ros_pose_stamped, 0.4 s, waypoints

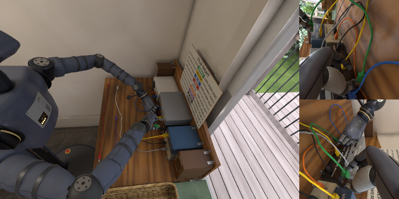R 652 8 138, 65 5 -76, -2 100 4, 7, tips 14 30 125, 15 60 126, 7 45 63, -10 43 56, -22 42 51. L 676 182 38, 63 1 -78, -4 100 -2, 14, tips 15 -27 124, 15 -67 126, 6 -43 74, -10 -40 66, -21 -39 59. Base. Camera 501 -439 870, 14 66 -74, 99 -12 9
right_pose: {position: {x: 0.6515, y: 0.0084, z: 0.1382}, orientation: {x: -0.005, y: 0.939, z: 0.023, w: 0.344}}
right_gripper: {position: 0.0072}
right_thumb: {thumb_x: 0.0139, thumb_y: 0.0304, thumb_z: 0.1246}
right_index: {index_x: 0.0155, index_y: 0.0602, index_z: 0.1257}
right_middle: {middle_x: 0.0068, middle_y: 0.0451, middle_z: 0.0627}
right_ring: {ring_x: -0.0100, ring_y: 0.0429, ring_z: 0.0555}
right_little: {little_x: -0.0221, little_y: 0.0422, little_z: 0.0507}
left_pose: {position: {x: 0.6762, y: 0.1816, z: 0.0382}, orientation: {x: -0.020, y: 0.943, z: -0.003, w: 0.332}}
left_gripper: {position: 0.0138}
left_thumb: {thumb_x: 0.0149, thumb_y: -0.0267, thumb_z: 0.1242}
left_index: {index_x: 0.0152, index_y: -0.0674, index_z: 0.1257}
left_middle: {middle_x: 0.0064, middle_y: -0.0434, middle_z: 0.0740}
left_ring: {ring_x: -0.0099, ring_y: -0.0403, ring_z: 0.0657}
left_little: {little_x: -0.0213, little_y: -0.0387, little_z: 0.0594}
base: {forward: 0.0000, left: 0.0000, turn_left: 0.000}

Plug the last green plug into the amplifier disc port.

right_pose: {position: {x: 0.6511, y: 0.0089, z: 0.1385}, orientation: {x: -0.005, y: 0.939, z: 0.023, w: 0.344}}
right_gripper: {position: 0.0000}
right_thumb: {thumb_x: 0.0154, thumb_y: 0.0435, thumb_z: 0.1205}
right_index: {index_x: 0.0174, index_y: 0.0482, index_z: 0.1215}
right_middle: {middle_x: 0.0068, middle_y: 0.0452, middle_z: 0.0627}
right_ring: {ring_x: -0.0101, ring_y: 0.0430, ring_z: 0.0552}
right_little: {little_x: -0.0218, little_y: 0.0423, little_z: 0.0509}
left_pose: {position: {x: 0.6706, y: 0.1877, z: 0.0269}, orientation: {x: -0.046, y: 0.941, z: 0.016, w: 0.335}}
left_gripper: {position: 0.0000}
left_thumb: {thumb_x: 0.0162, thumb_y: -0.0397, thumb_z: 0.1217}
left_index: {index_x: 0.0168, index_y: -0.0529, index_z: 0.1223}
left_middle: {middle_x: 0.0064, middle_y: -0.0435, middle_z: 0.0726}
left_ring: {ring_x: -0.0099, ring_y: -0.0403, ring_z: 0.0642}
left_little: {little_x: -0.0214, little_y: -0.0389, little_z: 0.0580}
